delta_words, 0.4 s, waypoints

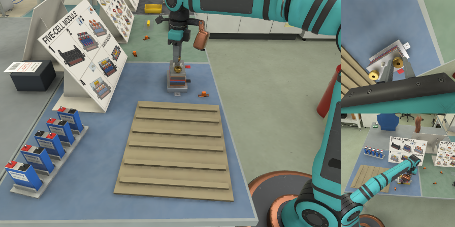R 36 442 869, 0 100 0, 30 0 95, 25. Base. Camera 541, 1 65 76, 100 -2 0

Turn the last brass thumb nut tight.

R up 1 cw 5 close 7 B500500500
